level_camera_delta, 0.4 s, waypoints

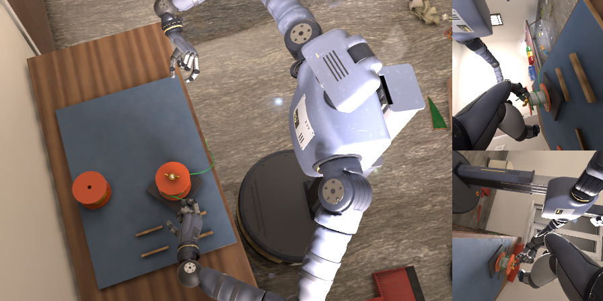R -130 1345 783, -27 53 -80, 93 -8 -37, 37, tips 15 21 124, 24 72 126, 6 73 126, -10 40 66, -22 39 60. L -133 1439 350, -63 52 58, -62 11 -78, 64, tips 15 -11 124, 24 -90 124, 6 -89 125, -10 -40 66, -22 -39 59. Base. Camera 2355, 1 93 36, 100 -1 0

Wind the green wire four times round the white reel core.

R500500500500500500499t500500500i500500500m500500499r500500499l500500500 L505499507501500501501t500501500i500502500m500501500r500500500l500500500 B500500500
